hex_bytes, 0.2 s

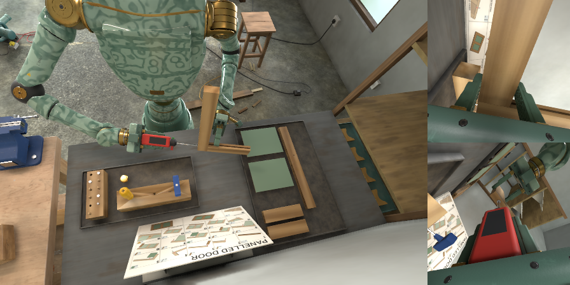R -121 819 382, 100 0 -8, 7 -41 91, 42. L 100 823 374, -18 4 -98, -1 -100 -4, 49. Base. Camera 961, 10 90 43, 99 -11 0

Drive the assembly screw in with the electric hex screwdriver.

80580180A800800800B5E800800800800800800A40800800800
